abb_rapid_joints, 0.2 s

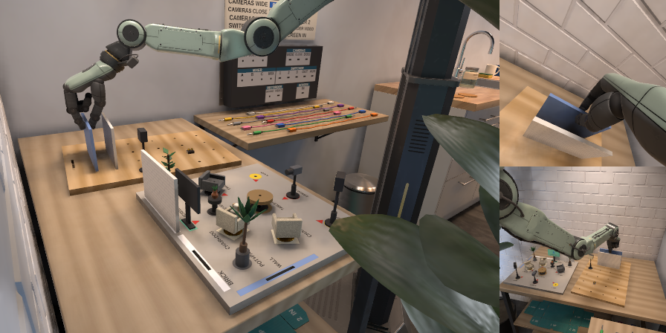R joints -29 44 51 11 -55 -17, 737 425 128, 5 5 -100, 73 68 7, 0, tips 20 47 148, 22 67 150, 8 53 85, -13 49 76. Torso joints 763. Base. Camera 60 1111 397, 27 -88 -40, -95 -32 5
MoveAbsJ [-29.1,43.6,51.0,11.1,-55.1,-16.7], vmax, fine, tool0;
g_MoveTo 0.0;
Set_thumb [19.6,46.7,148.5];
Set_index [22.1,67.5,150.2];
Set_middle [7.9,52.6,85.5];
Set_ring [-13.5,48.8,76.1];
Set_torso [762.8];
Set_base [0.0,0.0,0.0];

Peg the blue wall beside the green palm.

MoveAbsJ [-29.0,43.7,56.0,10.9,-60.2,-16.2], vmax, fine, tool0;
g_MoveTo 0.3;
Set_thumb [20.6,57.8,144.7];
Set_index [23.8,56.4,146.4];
Set_middle [7.9,52.6,81.4];
Set_ring [-13.5,48.8,73.9];
Set_base [-0.1,0.0,0.0];
